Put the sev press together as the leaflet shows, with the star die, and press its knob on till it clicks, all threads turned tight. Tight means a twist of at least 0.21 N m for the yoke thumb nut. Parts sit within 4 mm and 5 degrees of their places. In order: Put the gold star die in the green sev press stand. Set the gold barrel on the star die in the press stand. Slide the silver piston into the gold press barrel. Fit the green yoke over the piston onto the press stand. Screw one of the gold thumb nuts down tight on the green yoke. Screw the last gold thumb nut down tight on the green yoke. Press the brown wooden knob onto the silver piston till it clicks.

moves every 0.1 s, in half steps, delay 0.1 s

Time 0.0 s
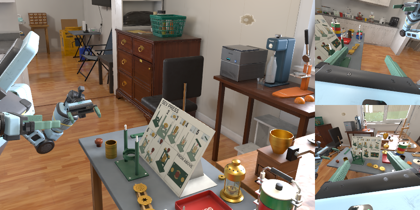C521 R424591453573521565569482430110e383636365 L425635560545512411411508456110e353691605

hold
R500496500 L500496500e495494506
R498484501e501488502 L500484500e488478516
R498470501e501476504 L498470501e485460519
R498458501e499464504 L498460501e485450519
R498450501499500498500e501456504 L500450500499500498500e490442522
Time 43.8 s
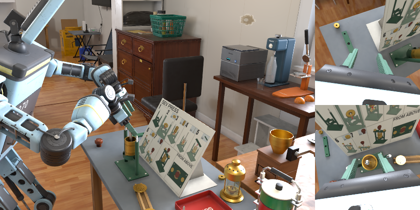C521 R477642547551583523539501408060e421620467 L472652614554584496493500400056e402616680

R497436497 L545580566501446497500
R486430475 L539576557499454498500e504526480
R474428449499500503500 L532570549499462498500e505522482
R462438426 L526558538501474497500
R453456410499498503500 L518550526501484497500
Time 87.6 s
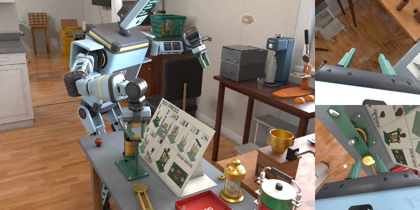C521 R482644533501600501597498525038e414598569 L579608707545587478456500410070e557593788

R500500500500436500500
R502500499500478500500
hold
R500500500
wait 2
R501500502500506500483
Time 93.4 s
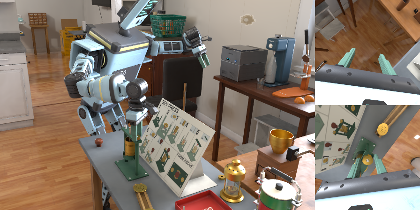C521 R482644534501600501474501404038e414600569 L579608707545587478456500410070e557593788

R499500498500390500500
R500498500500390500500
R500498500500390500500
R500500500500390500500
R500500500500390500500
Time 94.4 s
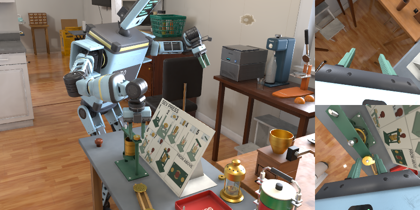C521 R482644534502600500597498526038e414598569 L579608707545587478456500410070e557593788

R500502500501438502500
R500502500500478500500
hold
hold
hold
R500498500500506500483
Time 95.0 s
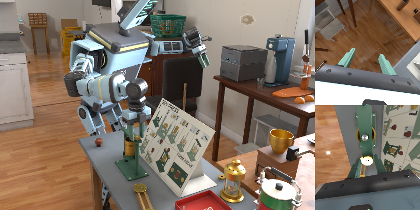C521 R482645533501600501580499560038e414598569 L579608707545587478456500410070e557593788

R500498500500518500500
R500498500500554500500
R500498500500590500500e500496500
R500498500500606500500
R500498500500610500500
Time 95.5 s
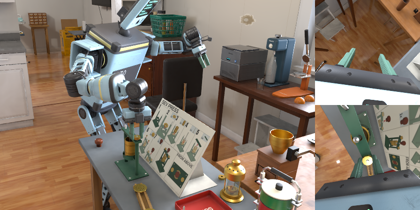C521 R482644533501600501597499525027e414598569 L579608707545587478456500410070e557593788

R500498500500612500490
R500498500500612500500
R500498500500610500500
R498498501500610500500
R498498501500610500500
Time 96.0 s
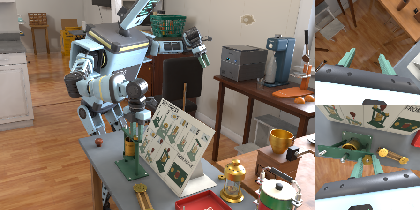C521 R482644533501600501570500429027e414599569 L579608707545587478456500410070e557593788

R498498501500610500500
R498498501500612500500e498498501
R498498501500612500500
R499498503500610500500
R499498503500610500500
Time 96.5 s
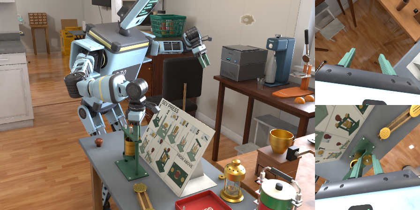C521 R483645533501600501473501404027e414599569 L579608707545587478456500410070e557593788

R499498503500610500500
R499498503500610500500
R499498503500612500500
R499498503500610500500
R499498503500610500500
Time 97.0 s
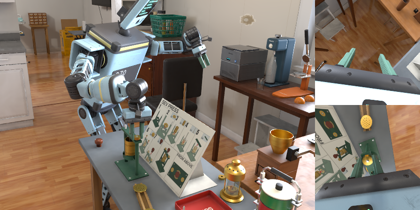C521 R482645533501600501403501475027e415601569 L579608707545587478456500410070e557593788

R501498502500610500500e498500501
R501498502500610500500
R501498502500610500500
R501498502500610500500
R501498502500612500500
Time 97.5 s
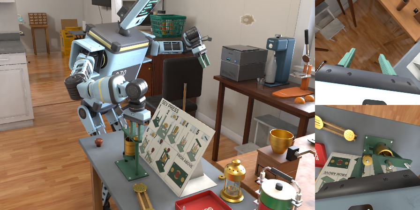C521 R482645533501600501430500571027e415602569 L579608707545587478456500410070e557593788

R501498502500612500500
R501498502500602500500
R501498502500564500500
hold
R501498502500504500500
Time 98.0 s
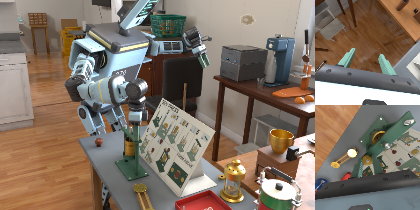C521 R482645533501600501512499599027e415603570 L579608707545587478456500410070e557593788

hold
hold
R501498502500494500511
R501498502500480500500
R500500500500444500500
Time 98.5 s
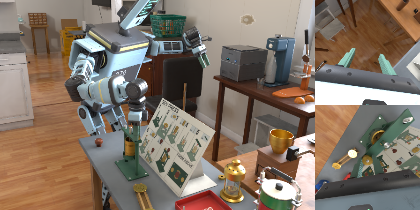C521 R482645533501600501512499599035e415603570 L579608707545587478456500410070e557593788

R499502498500410500500
R499502498500394500500
R500500500500390500500
R500498500500390500500
R500500500500390500500
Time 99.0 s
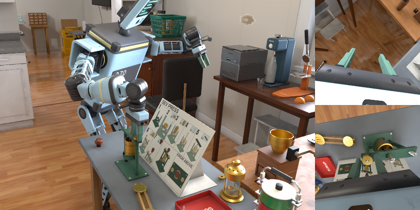C521 R482645533501600501437500578038e415603569 L579608707545587478456500410070e557593788

R500500500500390500500e496490499
R500500500500388500500
R500498500499388498500
R500500500500390500500
R500500500500390500500
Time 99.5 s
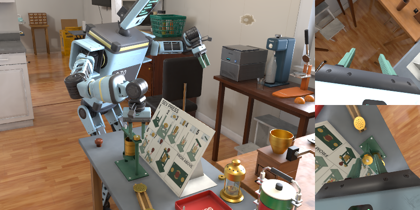C521 R482645534501600501401501485038e415601569 L579608707545587478456500410070e557593788

R500500500500390500500
R498500501500390500500
R500500500499390498500
R500500500499388498500
R500500500500388500500
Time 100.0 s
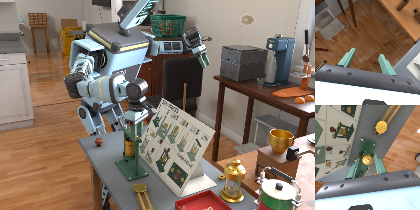C521 R482645534501600501463501407038e414600569 L579608707545587478456500410070e557593788

R500500500500390500500
R500500500500390500500
R499500498500390500500
R500500500500390500500
R500500500500390500500
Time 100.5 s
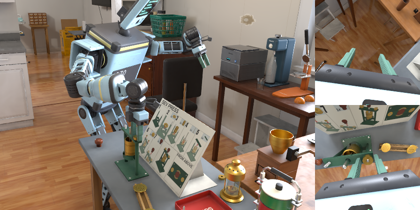C521 R482645533501600501562500422038e414599569 L579608707545587478456500410070e557593788

R500500500500390500500
R500500500500390500500
R500500500500390500500
R500500500500388500500
R500500500500396500500
